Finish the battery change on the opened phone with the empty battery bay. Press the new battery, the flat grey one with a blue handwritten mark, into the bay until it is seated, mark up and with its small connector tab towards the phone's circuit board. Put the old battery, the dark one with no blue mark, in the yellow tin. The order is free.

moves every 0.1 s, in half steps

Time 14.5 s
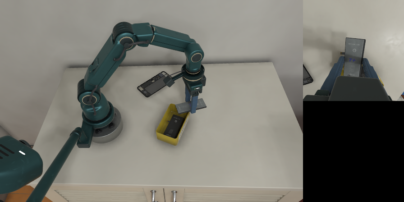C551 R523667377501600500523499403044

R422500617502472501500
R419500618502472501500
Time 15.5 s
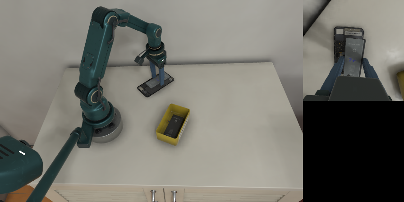C551 R494677421500600500560500420044

R497530503500496500500
hold
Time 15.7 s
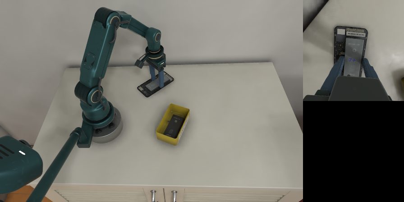C551 R493680421500600500562500421044

R500502500
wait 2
R501504498
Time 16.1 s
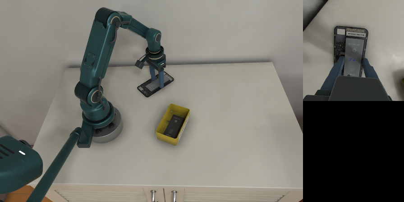C551 R493681421500600500562500421044

R501508498
R501508498
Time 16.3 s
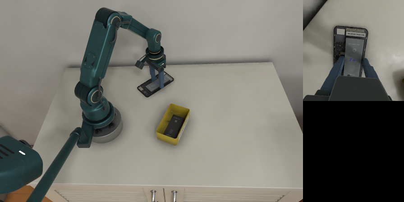C551 R493681421500600500562500421044

hold
hold
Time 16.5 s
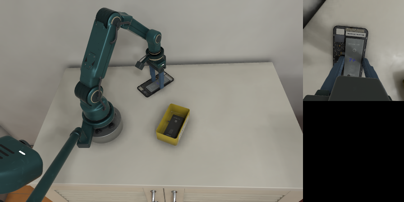C551 R493682421500600500562500421044

hold
R500500500500498500510
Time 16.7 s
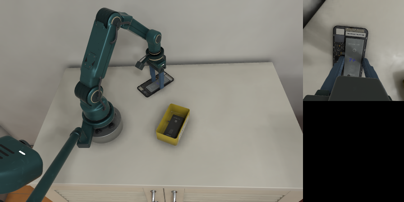C551 R493682421500600500562500421044

R500500500500498500506
hold
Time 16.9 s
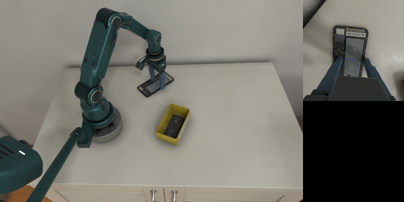C551 R493682421500600500562500422050

hold
hold
R500496500
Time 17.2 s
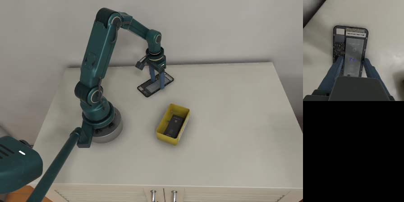C551 R493682421500600500562500422050

R500494500
R500492500
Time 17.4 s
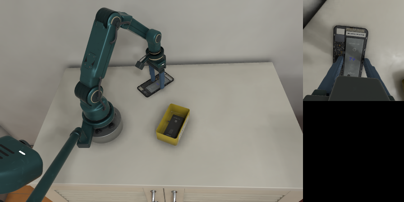C551 R493681421500600500562500422050

R500494500
R500496500
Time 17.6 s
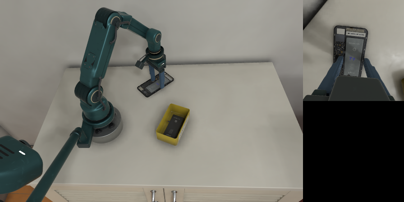C551 R493681421500600500562500422050

hold
hold
R500500500500500500464
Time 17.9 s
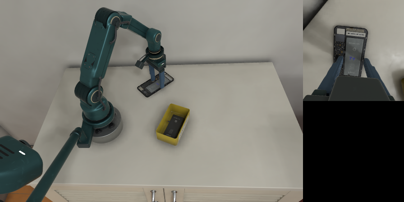C551 R493681421500600500562500422050

hold
hold
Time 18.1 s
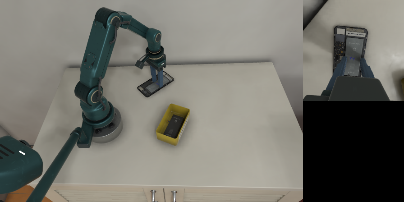C551 R493681421500600500562500422017

hold
R500504500
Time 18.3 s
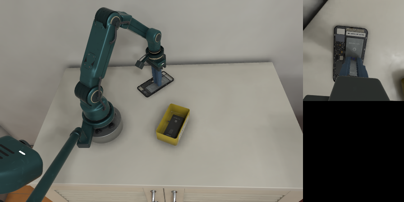C551 R493681421500600500562500422014

R500508500
R500512500
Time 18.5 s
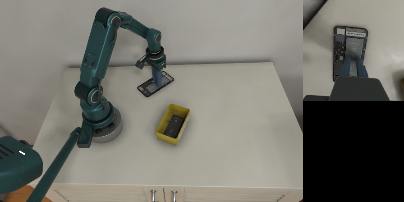C551 R493681421500600500562500422014

R500514500
R500514500
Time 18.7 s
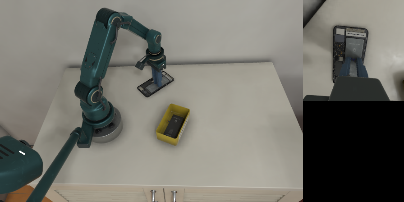C551 R493682421500600500562500422014

R500514500
R500516500
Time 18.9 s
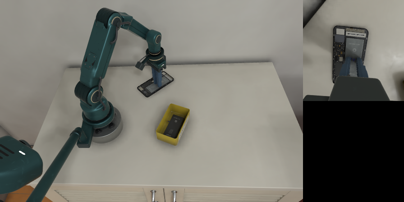C551 R493682421500600500562500422014

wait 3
R500498500
R500478500
